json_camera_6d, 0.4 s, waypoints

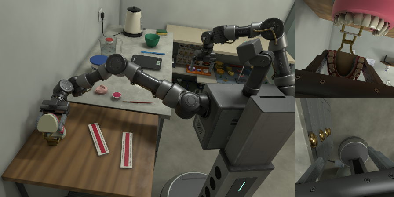R 326 -178 1345, -10 78 61, 99 0 16, 110. L -399 114 880, -2 75 -66, 99 8 6, 79. Base. Camera 774, 10 -78 -61
{"right": {"position": [0.326, -0.178, 1.345], "rotation": [-0.124, -0.620, 0.775, 0.988, 0.000, 0.158], "gripper": 0.110}, "left": {"position": [-0.399, 0.114, 0.880], "rotation": [-0.101, 0.658, 0.746, 0.995, 0.084, 0.060], "gripper": 0.079}, "base": [0.000, 0.000, 0.000]}

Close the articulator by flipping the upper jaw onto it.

{"right": {"position": [0.327, -0.178, 1.345], "rotation": [-0.124, -0.619, 0.775, 0.988, 0.000, 0.158], "gripper": 0.110}, "left": {"position": [-0.400, 0.114, 0.883], "rotation": [-0.096, 0.654, 0.750, 0.995, 0.080, 0.057], "gripper": 0.077}, "base": [0.000, 0.000, 0.000]}
